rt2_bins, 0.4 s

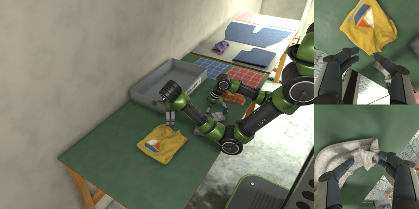R 444 -47 32, -23 -20 -95, -73 -61 30, 56, tips 0 -38 146, 12 35 147, -12 35 147. L 560 295 193, 0 0 -100, 60 -80 0, 34, tips 0 26 146, 12 -25 147, -12 -25 147. Base. Camera 55 1034 1004, 48 -61 -62, -81 -59 -4

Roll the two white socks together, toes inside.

0 134 133 127 164 87 124 132 128 129 128 128 128 128 128 128 128 128 128 128 128 128 128 186 128 128 128 128 128 128 128 128 128 128 128 128
